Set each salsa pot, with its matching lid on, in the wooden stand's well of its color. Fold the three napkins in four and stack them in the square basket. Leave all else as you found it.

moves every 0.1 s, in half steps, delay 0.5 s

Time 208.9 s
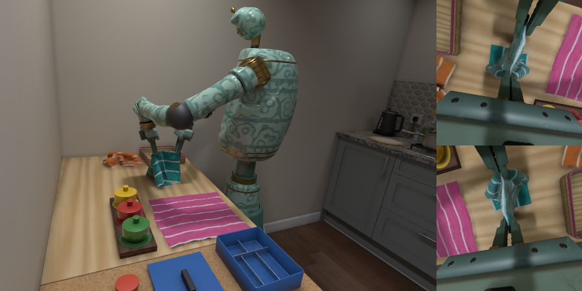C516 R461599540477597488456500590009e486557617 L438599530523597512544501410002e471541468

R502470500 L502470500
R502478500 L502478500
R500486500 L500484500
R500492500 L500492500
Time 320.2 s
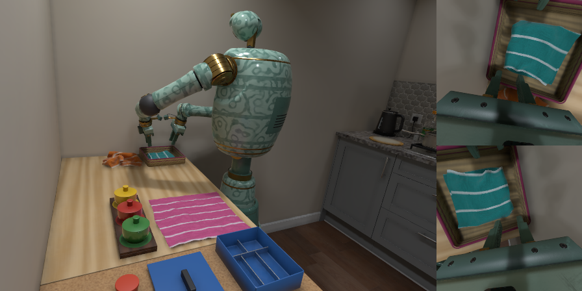C516 R442611623469594513456474586032e525559648 L411611607506594532549525416035e433543524

R502496498
hold
hold
hold
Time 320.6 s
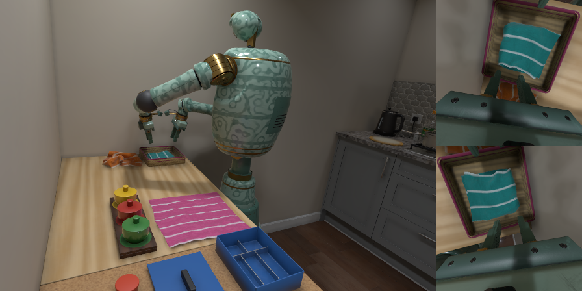C516 R445606620472596507455481587036e524558648 L413606603509596526548519415035e430539521

hold
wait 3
R506494487498500502500 L490498488498500502500
R511488471496498501500 L480496474495500503500
R517482458496498499500 L468496458493500505500e491482480
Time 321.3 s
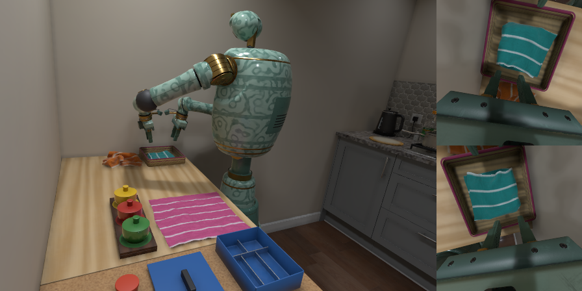C516 R445605619474596506455482587036e524558648 L413605602511596525548517414035e430539521

R519476448496498499497 L462496449491502505500
R519474444494498499500 L459496444489502504500
R521474445494496499500 L459496444489502504497
R521474447494496499500 L458498446489502506500
R521474445494498501500 L458502448489502506500
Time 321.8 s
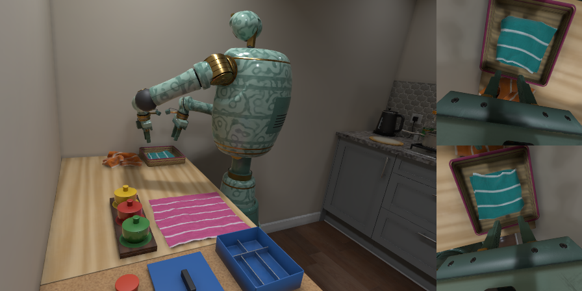C516 R447603615473596504454484587036e525559648 L411605598509597523548516414035e429538520

R522476443492498501500 L456508448489502506500
R522480443492496499500 L458514450491500507500
R522482441494494499500 L459522453491500507500
R524484441492494499500 L459530455491500507500
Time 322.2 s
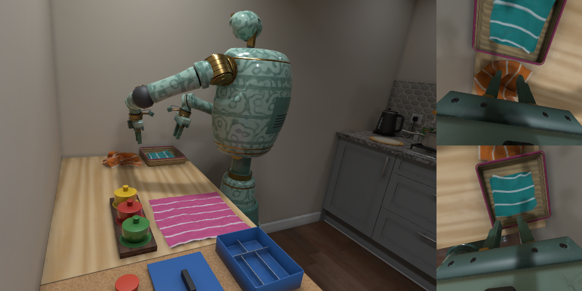C516 R451598603473596499452487587033e524560644 L401604586506599515546511412032e428534515

R524488441492494501500 L458532459491500507500
R522490441492494501500 L460532459492500509497
R521490445492494501500 L464530462493500507497
R521490449494494499500 L465528464493500507500
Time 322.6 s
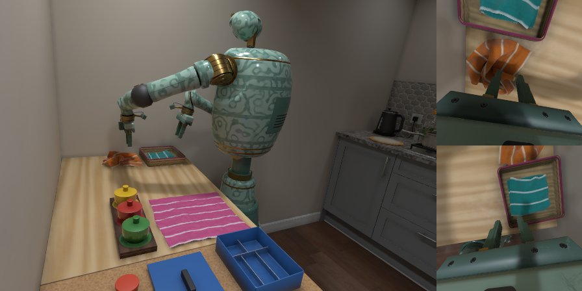C516 R456593590473596493450492586033e524561639 L392607575501600507545506411032e428533512

R514492462494494499500 L474522473493500505500
R510496475 L485514483495500503500
R506498487 L491506492
L498500498
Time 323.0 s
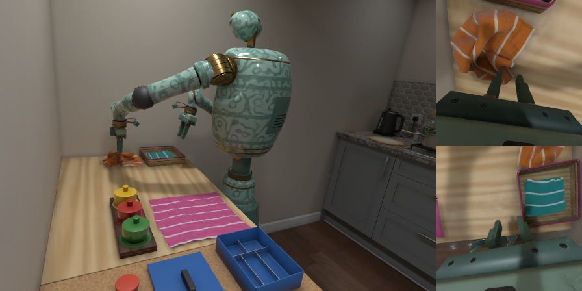C516 R460590578474595487446497584033e523563633 L383614566497600501545502411029e428535513

hold
hold
L500506500502500498500
L498516502503500496497
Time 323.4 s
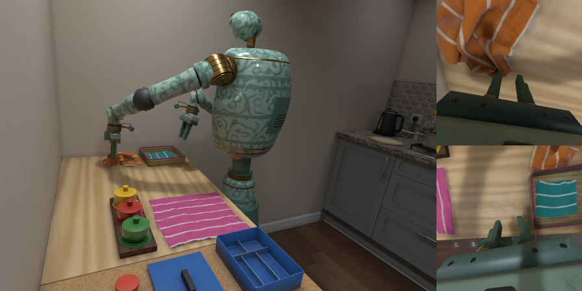C516 R463589570474595483444500583033e523563629 L377618561494600497545500411029e429536515

L497524504503500494500
L497530504503500492500
L498532502503500494500
L500532502503500496500
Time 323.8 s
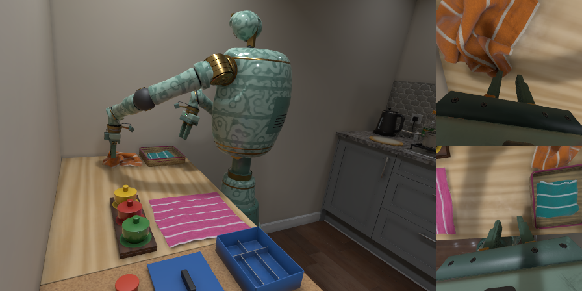C516 R463589570474595483444500583033e523563629 L377618561494600497545500411029e429536515

L500530502
L500526500
L500518500
L500512500
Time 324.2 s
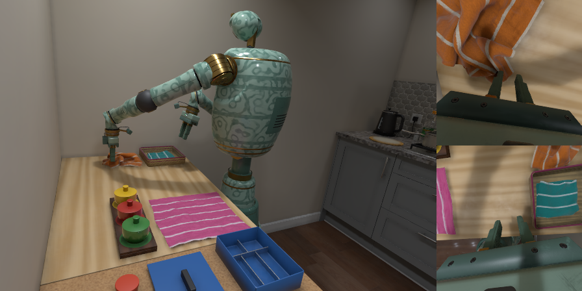C516 R463589570474595483444500583033e523563629 L377624561499600499545500411026e430539521

L500506500
hold
L500500500500500502497
L500500500500500500496
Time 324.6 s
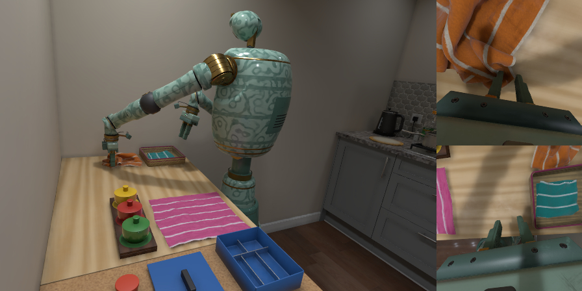C516 R463589570474595483444500583033e523563629 L376630561500600500545500410026e432542529

hold
L502498500500500500503
L502498500
hold
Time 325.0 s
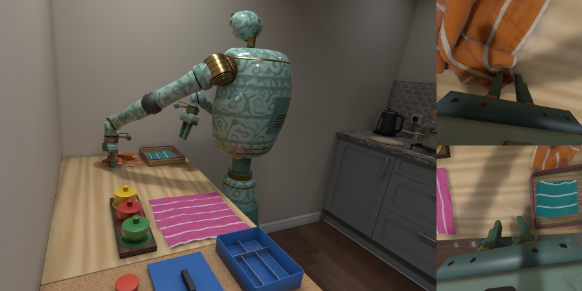C516 R463589570474595483444500583033e523563629 L376632561500600500545500411026e433542531

hold
hold
L500500500
L500502500
